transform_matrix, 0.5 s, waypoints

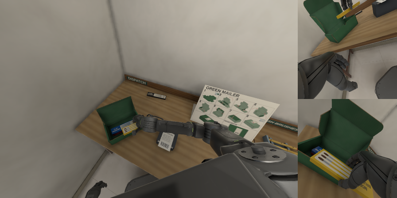R 436 -27 132, 3 18 -98, 98 19 7, 40, tips 12 12 105, 18 64 105, 4 65 105, -10 65 102, -23 62 91. L 161 212 23, -3 -17 -98, -98 18 0, 50, tips 13 -8 105, 18 -71 105, 3 -70 105, -11 -71 102, -23 -73 92. Base. Head -16 49. Camera 126 -21 732, 63 -18 -75, -28 -96 0
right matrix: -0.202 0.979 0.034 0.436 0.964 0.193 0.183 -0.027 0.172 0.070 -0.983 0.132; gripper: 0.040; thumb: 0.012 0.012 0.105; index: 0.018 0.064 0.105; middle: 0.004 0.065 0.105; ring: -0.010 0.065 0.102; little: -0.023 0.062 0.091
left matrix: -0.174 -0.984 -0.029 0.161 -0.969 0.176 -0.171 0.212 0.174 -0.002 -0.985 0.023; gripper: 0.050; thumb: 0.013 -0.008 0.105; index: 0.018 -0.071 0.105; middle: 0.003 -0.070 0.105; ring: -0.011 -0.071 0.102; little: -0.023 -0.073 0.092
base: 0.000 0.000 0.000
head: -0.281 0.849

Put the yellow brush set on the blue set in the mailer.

right matrix: -0.244 0.970 0.025 0.486 0.954 0.235 0.188 0.061 0.176 0.070 -0.982 0.118; gripper: 0.026; thumb: 0.013 0.025 0.103; index: 0.018 0.057 0.104; middle: 0.004 0.062 0.105; ring: -0.010 0.064 0.102; little: -0.022 0.061 0.091
left matrix: -0.174 -0.984 -0.029 0.161 -0.969 0.176 -0.171 0.212 0.174 -0.001 -0.985 0.022; thumb: 0.012 -0.007 0.105; middle: 0.003 -0.071 0.105; little: -0.023 -0.072 0.092
head: -0.284 0.849
